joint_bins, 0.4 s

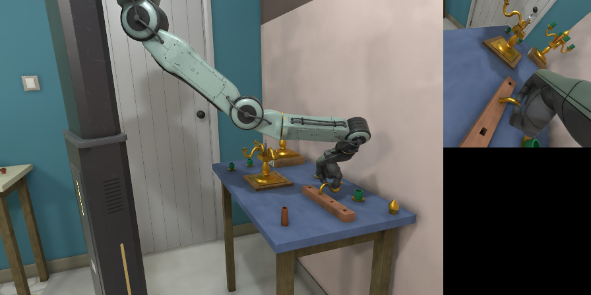R joints 43 41 43 36 -94 -113, 590 -312 53, 8 -3 -100, 38 92 0, 0, tips 22 42 129, 24 68 131, 8 53 83, -13 48 74. Torso joints 724. Base. Camera -294 -857 470, 58 78 -25, 80 -60 -5

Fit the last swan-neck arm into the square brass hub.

126 121 158 130 111 143 0 126 120 133 126 135 133 128 128 125 128 129 125 128 128 128 128
